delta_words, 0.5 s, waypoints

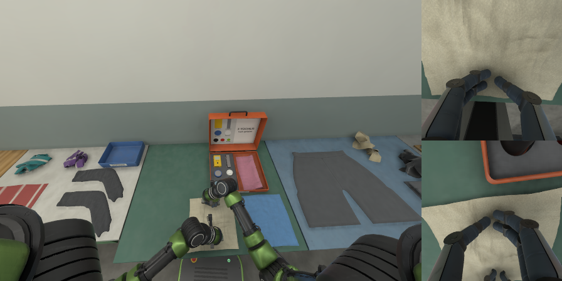R 2 835 268, 1 100 0, 100 -1 1, 3, tips 0 -10 145, 12 11 147, -12 8 147. L 5 834 98, -1 100 0, 100 0 2, 8, tips 0 13 146, 12 -10 147, -12 -15 147. Base. Camera 852, 0 74 67, 100 0 0

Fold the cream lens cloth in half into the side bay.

R right 1 down 1 close 3t500508500i500492500m500492500 L down 3 tipaway 0 close 8t500487494i500511495m500510496 B500500500
